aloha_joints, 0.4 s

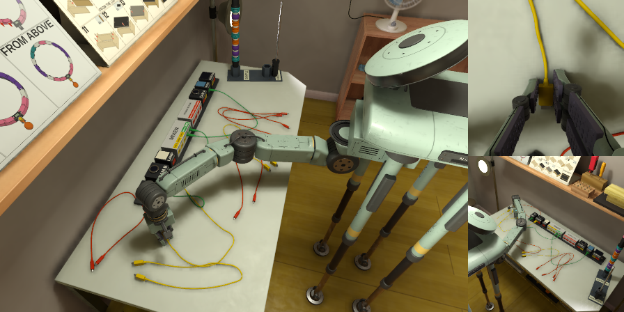R joints -12 96 -87 52 93 -95 106, 753 418 18, 0 0 -100, 66 75 0, 19. Torso joints 582. Base. Camera 363 824 984, 21 -64 -73, -95 -31 -1
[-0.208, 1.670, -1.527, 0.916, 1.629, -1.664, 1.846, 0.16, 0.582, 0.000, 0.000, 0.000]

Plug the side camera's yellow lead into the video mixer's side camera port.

[-0.200, 1.674, -1.523, 0.925, 1.629, -1.667, 1.848, 0.00, 0.582, 0.000, 0.000, 0.000]
